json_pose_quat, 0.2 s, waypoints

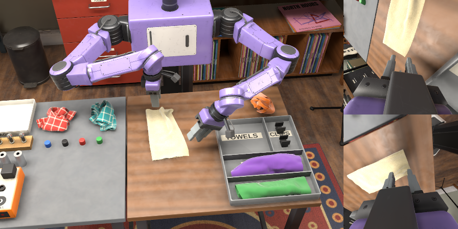R 334 -81 89, -1 4 -100, -99 16 2, 36. L 529 48 83, 3 -57 -82, -26 79 -56, 30. Base. Camera 1461 -80 1177, -69 4 -72, 8 100 -2
{"right": {"position": [0.334, -0.081, 0.089], "rotation": [0.008, -0.646, 0.763, 0.021], "gripper": 0.036}, "left": {"position": [0.529, 0.048, 0.083], "rotation": [0.026, 0.127, -0.946, 0.297], "gripper": 0.030}, "base": [0.000, 0.000, 0.000]}

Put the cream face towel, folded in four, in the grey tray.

{"right": {"position": [0.337, -0.091, 0.095], "rotation": [0.006, -0.562, 0.826, 0.028]}, "left": {"position": [0.525, 0.051, 0.086], "rotation": [0.035, 0.166, -0.944, 0.284]}}
